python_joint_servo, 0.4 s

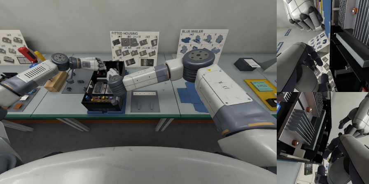R joints 86 2 -106 99 18 -74 33, 563 125 163, 74 -33 -59, 41 91 0, 9, tips 17 30 107, 18 64 108, 6 44 74, -10 40 66, -21 39 60. L joints 63 61 -70 86 137 -43 -130, 641 248 183, 74 -30 -60, 29 95 -13, 10, tips 18 -29 107, 17 -65 108, 7 -43 74, -10 -40 66, -22 -39 59. Torso joints 674. Base. Head 0 54. Camera 123 0 610, 58 0 -81, 0 -100 0
right.servo_j([1.498, 0.034, -1.858, 1.723, 0.318, -1.284, 0.573])
right.gripper.move(0.009)
right.move_thumb(0.017, 0.030, 0.107)
right.move_index(0.018, 0.064, 0.108)
right.move_middle(0.006, 0.044, 0.074)
right.move_ring(-0.010, 0.040, 0.066)
right.move_little(-0.021, 0.039, 0.060)
left.servo_j([1.093, 1.060, -1.216, 1.495, 2.392, -0.746, -2.263])
left.gripper.move(0.010)
left.move_thumb(0.018, -0.029, 0.107)
left.move_index(0.017, -0.065, 0.108)
left.move_middle(0.007, -0.043, 0.074)
left.move_ring(-0.010, -0.040, 0.066)
left.move_little(-0.022, -0.039, 0.059)
torso.move(0.674)
base.move(0.000, 0.000, 0.000)
head.move(0.001, 0.949)

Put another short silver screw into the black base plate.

right.servo_j([1.499, 0.045, -1.858, 1.734, 0.314, -1.283, 0.577])
right.move_index(0.017, 0.064, 0.108)
right.move_middle(0.006, 0.043, 0.074)
left.servo_j([1.099, 1.058, -1.222, 1.503, 2.382, -0.738, -2.251])
left.move_thumb(0.018, -0.030, 0.107)
left.move_index(0.018, -0.066, 0.108)
base.move(0.000, -0.043, 0.004)
head.move(0.001, 0.948)
